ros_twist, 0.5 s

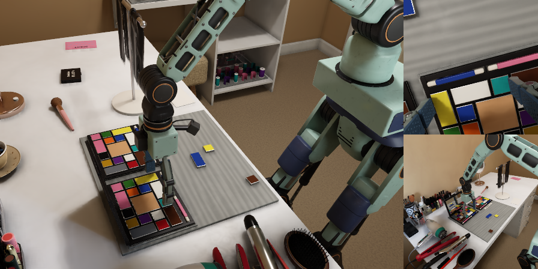R 601 -24 43, 1 -1 -100, -1 100 -1, 110. Base. Camera 832 635 732, -37 -70 -61, -90 43 5

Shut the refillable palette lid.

twist: {linear: {x: 0.000, y: 0.000, z: 0.033}, angular: {x: 0.00, y: 0.00, z: 0.00}}
gripper: {position: 0.110}
cmd_vel: {linear: {x: 0.000, y: 0.000}, angular: {z: 0.000}}
